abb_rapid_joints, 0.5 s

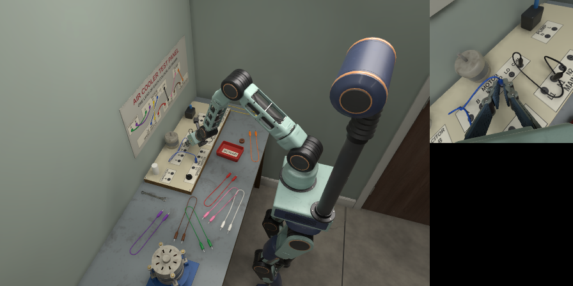R joints 14 52 -3 109 21 -20 -3, 615 -216 66, 55 -31 -77, -55 -84 -5, 11. Torso joints 429. Base. Camera 89 813 1245, 24 -65 -72, -95 -32 -2
MoveAbsJ [14.3,51.7,-2.7,109.0,20.9,-20.0,-3.2], vmax, fine, tool0;
g_MoveTo 10.9;
Set_torso [429.2];
Set_base [0.0,0.0,0.0];

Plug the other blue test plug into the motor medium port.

MoveAbsJ [14.5,53.6,-2.4,107.9,20.7,-19.5,-3.2], vmax, fine, tool0;
g_MoveTo 0.0;
Set_torso [428.4];
Set_base [0.0,0.1,0.0];
